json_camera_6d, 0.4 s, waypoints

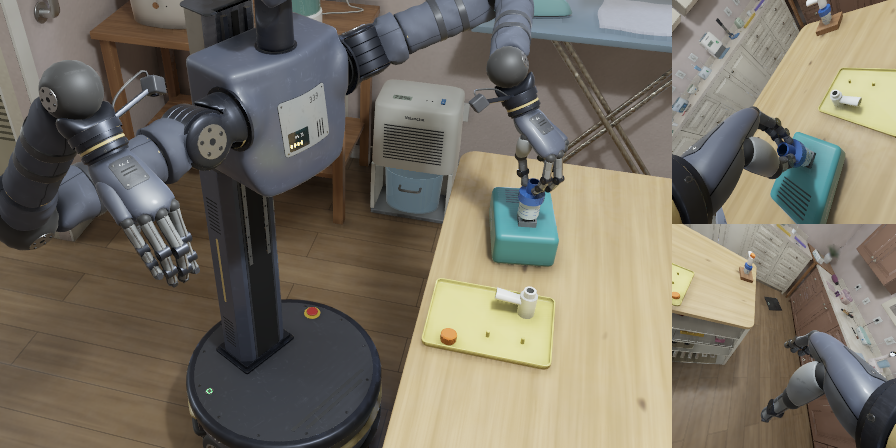R -227 30 953, 1 78 62, 73 42 -53, 96, tips 15 -12 123, 21 106 124, 4 106 125, -13 107 122, -28 104 102. L 366 -74 1370, 0 78 63, -68 -46 57, 14, tips 15 -31 124, 24 -58 124, 6 -62 125, -10 -43 55, -22 -42 51. Base. Camera 966, -1 -78 -62
{"right": {"position": [-0.227, 0.030, 0.953], "rotation": [0.678, -0.464, 0.570, 0.735, 0.418, -0.534], "gripper": 0.096, "thumb": [0.015, -0.012, 0.123], "index": [0.021, 0.106, 0.124], "middle": [0.004, 0.106, 0.125], "ring": [-0.013, 0.107, 0.122], "little": [-0.028, 0.104, 0.102]}, "left": {"position": [0.366, -0.074, 1.370], "rotation": [-0.730, 0.430, -0.531, -0.683, -0.459, 0.568], "gripper": 0.014, "thumb": [0.015, -0.031, 0.124], "index": [0.024, -0.058, 0.124], "middle": [0.006, -0.062, 0.125], "ring": [-0.010, -0.043, 0.055], "little": [-0.022, -0.042, 0.051]}, "base": [0.000, 0.000, 0.000]}

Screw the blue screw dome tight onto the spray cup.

{"right": {"position": [-0.225, 0.031, 0.953], "rotation": [0.678, -0.463, 0.571, 0.735, 0.419, -0.534], "gripper": 0.096, "thumb": [0.015, -0.012, 0.123], "index": [0.021, 0.106, 0.124], "middle": [0.004, 0.106, 0.125], "ring": [-0.013, 0.107, 0.122], "little": [-0.028, 0.104, 0.102]}, "left": {"position": [0.369, -0.073, 1.371], "rotation": [-0.999, 0.025, -0.021, -0.032, -0.626, 0.779], "gripper": 0.000, "thumb": [0.013, -0.042, 0.121], "index": [0.023, -0.057, 0.124], "middle": [0.006, -0.055, 0.123], "ring": [-0.010, -0.043, 0.056], "little": [-0.022, -0.042, 0.051]}, "base": [0.000, 0.000, 0.000]}
